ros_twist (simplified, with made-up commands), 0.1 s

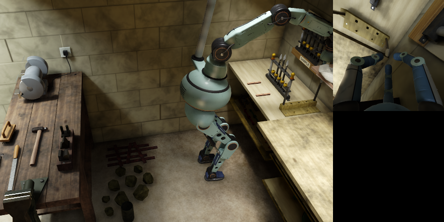R 588 -178 958, 4 0 -100, 100 2 4, 27, tips 0 -22 146, 19 11 147, -18 10 146. Base. Camera -709 -1613 1963, 16 77 -62, 98 -20 0

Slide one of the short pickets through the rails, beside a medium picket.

twist: {linear: {x: 0.006, y: -0.017, z: -0.012}, angular: {x: 0.01, y: -0.02, z: 0.00}}
gripper: {position: 0.027}
thumb: {thumb_x: 0.000, thumb_y: 0.000, thumb_z: 0.000}
index: {index_x: 0.000, index_y: 0.000, index_z: 0.000}
middle: {middle_x: 0.000, middle_y: 0.000, middle_z: 0.000}
cmd_vel: {linear: {x: 0.000, y: 0.000}, angular: {z: 0.00}}
